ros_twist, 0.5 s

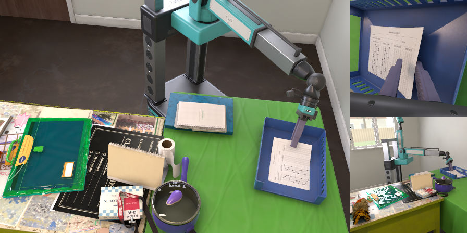R 842 -200 38, 27 -55 -79, -47 64 -60, 28. Camera 1257 -1191 1174, -53 44 -72, 62 79 2

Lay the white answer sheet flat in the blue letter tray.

twist: {linear: {x: -0.027, y: 0.037, z: 0.020}, angular: {x: 0.07, y: 0.04, z: 0.00}}
gripper: {position: 0.028}
